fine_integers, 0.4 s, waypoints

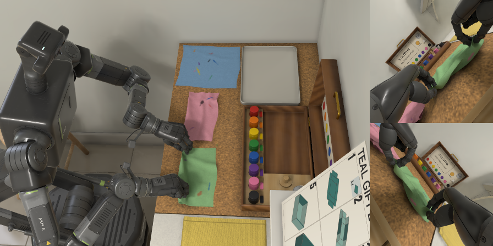R 503 -174 30, 45 1 -89, 81 42 41, 0, tips 16 40 122, 24 55 124, 6 55 124, -10 43 56, -22 42 51. L 501 12 29, 45 0 -90, -86 29 -43, 0, tips 16 -39 123, 23 -54 125, 6 -53 124, -10 -43 56, -22 -42 51. Base. Camera 714 -1015 1433, -12 63 -77, 99 10 -8
50316,-17357,2984,14759,23001,3565,0,1605,4023,12227,2358,5504,12411,563,5463,12436,-1008,4266,5581,-2183,4205,5111,50093,1223,2913,-16323,22068,-3825,0,1557,-3911,12346,2311,-5396,12468,617,-5333,12439,-1003,-4315,5563,-2208,-4224,5066,0,0,0

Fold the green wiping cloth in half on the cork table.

49895,-17365,2541,14789,23031,3533,0,1597,4440,12093,2307,5245,12320,550,5216,12304,-1058,4219,5585,-2113,4121,5191,49806,1149,2533,-16379,22122,-3774,0,1578,-4728,12047,2231,-4964,12317,586,-4914,12245,-1014,-4335,5547,-2174,-4224,5058,-3,-2,0
